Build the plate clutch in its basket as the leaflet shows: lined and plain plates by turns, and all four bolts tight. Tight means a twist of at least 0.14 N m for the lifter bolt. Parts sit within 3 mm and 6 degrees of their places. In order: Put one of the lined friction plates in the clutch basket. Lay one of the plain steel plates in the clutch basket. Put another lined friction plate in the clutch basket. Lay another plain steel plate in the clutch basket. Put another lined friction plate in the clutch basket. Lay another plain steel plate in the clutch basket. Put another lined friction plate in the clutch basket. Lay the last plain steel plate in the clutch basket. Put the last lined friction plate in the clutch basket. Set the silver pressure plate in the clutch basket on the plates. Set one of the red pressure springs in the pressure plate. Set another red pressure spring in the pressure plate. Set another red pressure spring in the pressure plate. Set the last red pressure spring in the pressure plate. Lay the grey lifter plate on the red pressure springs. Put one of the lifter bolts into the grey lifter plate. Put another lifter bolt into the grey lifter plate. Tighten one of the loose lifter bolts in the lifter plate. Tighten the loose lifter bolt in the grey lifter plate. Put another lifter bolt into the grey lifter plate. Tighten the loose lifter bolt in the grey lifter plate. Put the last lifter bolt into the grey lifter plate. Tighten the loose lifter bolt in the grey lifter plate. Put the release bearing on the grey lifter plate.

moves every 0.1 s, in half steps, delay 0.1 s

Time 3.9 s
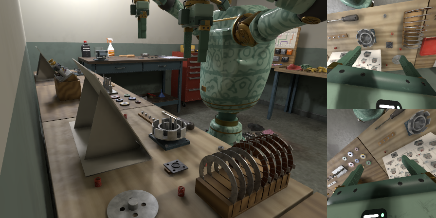C518 R477498481500600501521501402110e501451549 L521513399501600500520500402110e590476386

hold
L501500502 B499502501
B498506505
B496512510
R505498497 L503500496 B494518515
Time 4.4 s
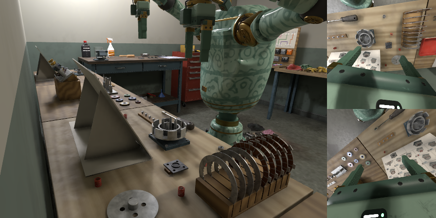C518 R478498479500600501521501402110e501451547 L523513397501600500521500402110e591476385

B492524520
B490529524
B488533527
B487537530
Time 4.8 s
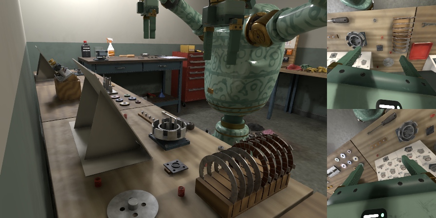C518 R488498463500600501527501404110e505451534 L537513383501600500527500404110e604476377

B486540532
B485541534
B485542535
B485541534
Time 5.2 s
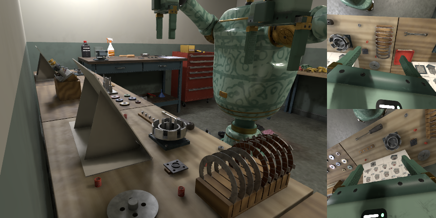C518 R504498438500600501536501407110e514451511 L560513364501600500536500407110e627476364

R499498503 B485541534
B486539532
B488536529
B489532526
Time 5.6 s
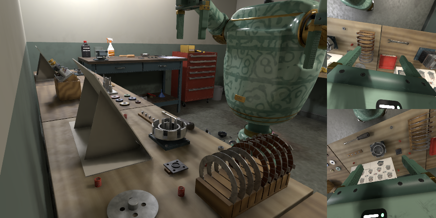C518 R522498415500600501545501411110e526451489 L586513347501600500545500411110e652476353

B491527522
B493522518
B495515513
B497509508
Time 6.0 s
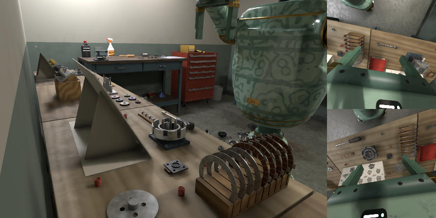C518 R535498401500600501551501414110e535451474 L603513337501600501550500413110e670476347

hold
hold
hold
hold
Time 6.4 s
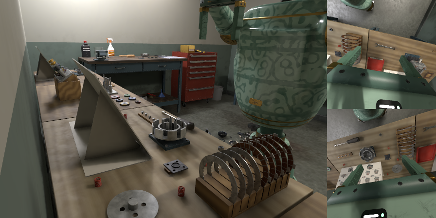C518 R536498400500600501551501414110e536451471 L605513336501600500551500414110e674476346

hold
E496500
E479498
E449496
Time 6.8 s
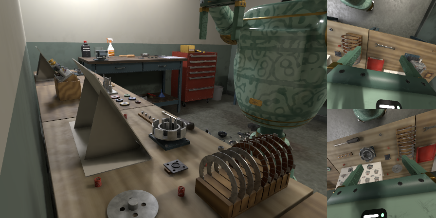C518 R536498400500600501551501414110e536451471 L605513336501600500551500414110e674476346

E414493
E384491
E364489
E358489
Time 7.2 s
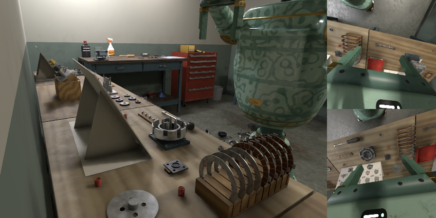C518 R536498400500600501551501414110e536451471 L605513336501600500551500414110e674476346

E366490
E387491
E420494
hold
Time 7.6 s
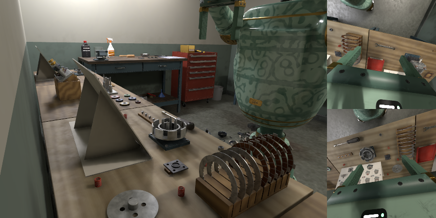C518 R536498400500600501551501414110e536451471 L605513336501600500551500414110e674476346

hold
hold
hold
hold
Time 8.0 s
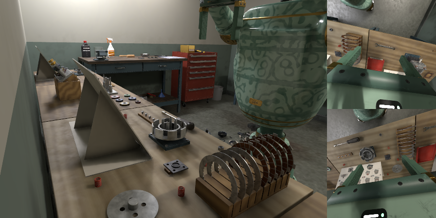C518 R536498400500600501551501414110e536451471 L605513336501600500551500414110e674476346

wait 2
R472510540500534500500 L471526529500538500460
R445520579500568500500 L441554558500576500460e463498485
R427524602498584499500 L424568574498594499460
R426524604499586497500 L423568574497596501460
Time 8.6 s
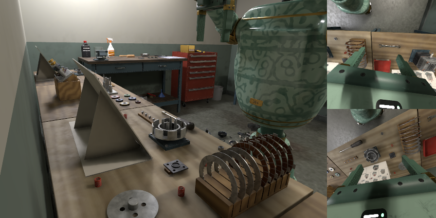C518 R532500407499600501530501405110e529451479 L599518341501600501527500404074e670475345

R432524600501586498500 L427568571499596502460
R433526598503586499500 L428568570501598503478
R431526599503586499500 L425568571501596503500
R427526602500586500500 L428570569501592503500
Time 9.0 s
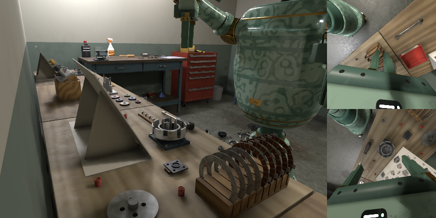C518 R518505428500600500469500405110e517453501 L584533357501600500459500409014e654474342

R430524601500586500500 L440574560499578502500
R432524600502584501500 L456572542499558502500e438522498
R432526600503584499500 L477548523501532503500e465514501
R433524598502584501500 L492518510e489510500
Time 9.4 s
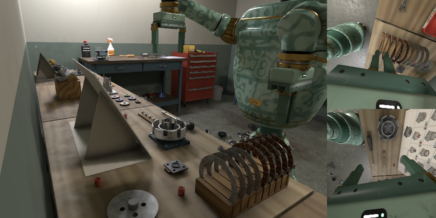C518 R503511450500600500419500441110e511457521 L572548369501600500417501444014e637478341

R432524600502584501500 Le503504499
R432524600500584500500
R431526599500584500500
R431526599502584501500
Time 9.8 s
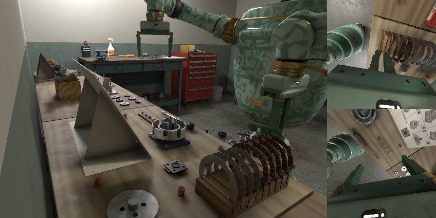C518 R490516470500600499400500498110e511463539 L571550370500600500415500448014e636479341

R432524600502584501500
R437522593502580501500
R460516559502550501500
R484506522502518501500
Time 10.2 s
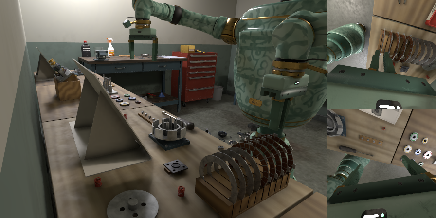C518 R476521491500600499417501555110e514469553 L571551370500600500415500448014e636479341

hold
R503496499
R502498501
hold
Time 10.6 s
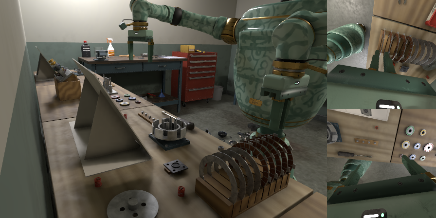C518 R474522493500600500422500562110e514469554 L571551370500600500415500448014e636479341

hold
hold
R503498499 L503498499
R503498499
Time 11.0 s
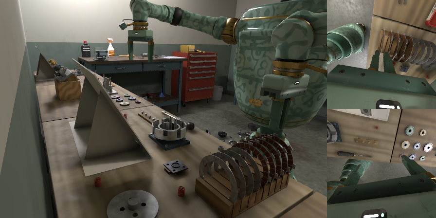C518 R474522493500600500421500562110e514469554 L571551370500600500415500448014e636479341

hold
hold
hold
L502514501
L503530499501500498500
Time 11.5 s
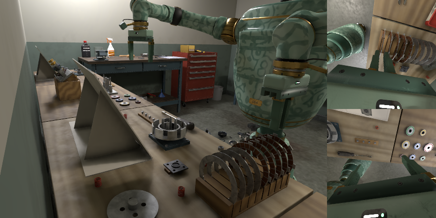C518 R475522493500600500421500562110e514469554 L571550370500600500415500448014e636479341

L503538499
L500534500
L502520501
hold
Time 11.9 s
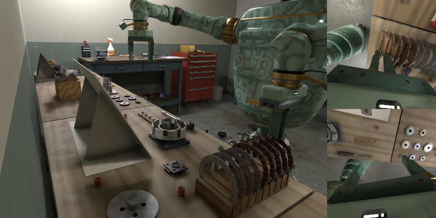C518 R475522493500600500421500562110e514469554 L572557370501600501415501448014e635483341

L502500501
hold
hold
hold
L500498500500500500487
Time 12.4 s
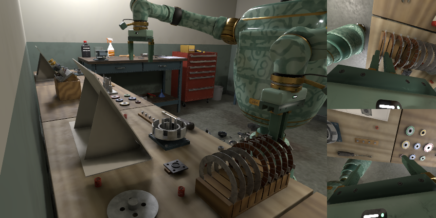C518 R475522493500600500421500562110e514469554 L572558370501600501415501448014e635483341

hold
hold
hold
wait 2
L480472533
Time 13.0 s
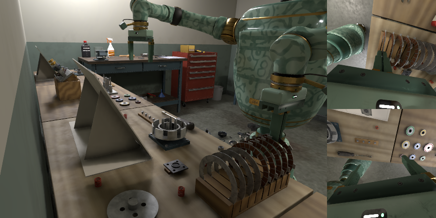C518 R475522493500600500421500562110e514469554 L572558370501600501415501448002e635483341

L460444564
L450430579
L450432579501502503500
L446440577498508514500
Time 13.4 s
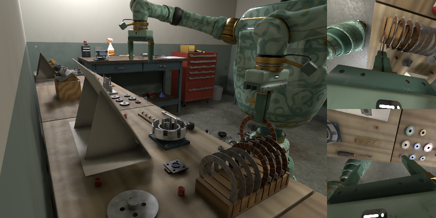C518 R474522493500600500421500562110e514469553 L564547383501600500415501448002e625477343

L442450571494514530500
L442468560493520543500
L445486549491526553500
L448498541490528556500
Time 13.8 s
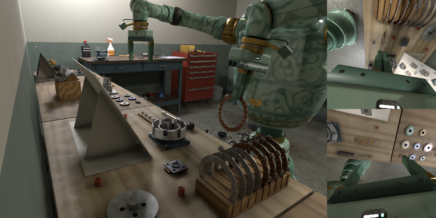C518 R474522493500600500421500562110e514469553 L552539397478598498412479458002e615472348

L448500537490528556500
L446506536490528556500
L443514537490530556500
L442524536491530557500
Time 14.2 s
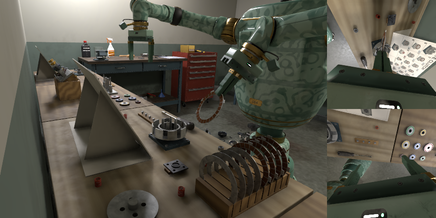C518 R475522493500600500421500562110e514469553 L541540405442581500421443478002e614481347

L440532534491528557500e505600504
L439546533489528558500e506608511
L436556534489528558500e507612520
L434566533489528558500e507616531
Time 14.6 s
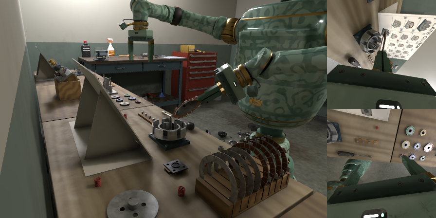C518 R475522493500600500421500562110e514469554 L528547413415552511447415495002e614501348

L439568531488528554500e511618541
L466548520491518533500e513582531
L491522507
hold
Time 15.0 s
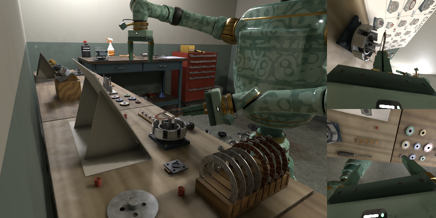C518 R474522493500600500421500562110e514469554 L518558419406526523475403506002e615522354

L503502499
hold
hold
hold
L499516502502500501500
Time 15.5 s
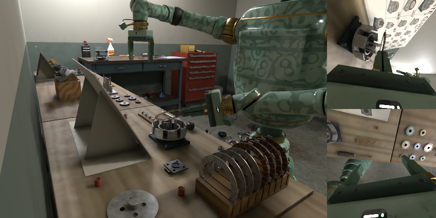C518 R474522493500600500421500562110e514469554 L518558419406526522475403506002e615523355

L497530501
L499532502502500501500
L499524502
L499520502
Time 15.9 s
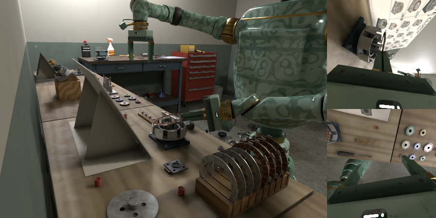C518 R474522493500600500421500562110e514469554 L517563419406525523475403505002e616526356

L500518500
L500510500
hold
L502500501
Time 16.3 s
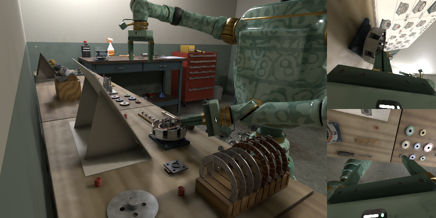C518 R475522493500600500421500562110e514469554 L517567419406525523475403505002e617529358

hold
hold
hold
L500498500500500500511
hold
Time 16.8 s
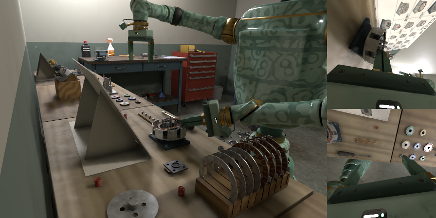C518 R475522493500600500421500562110e514469554 L517567419406525523475403505003e617529358

hold
hold
L512496496
L529492493
L539480473503494488500
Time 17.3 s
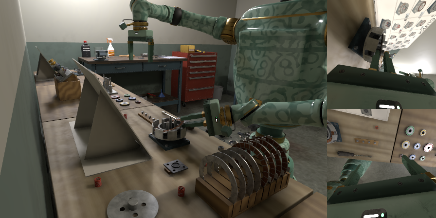C518 R474522493500600500421500562110e514469554 L518566419406525523475403505013e617528358

L536462444506484470500e510422454
L532450424510476456500e498388447
L529448421511474448500
L531448420510474446500
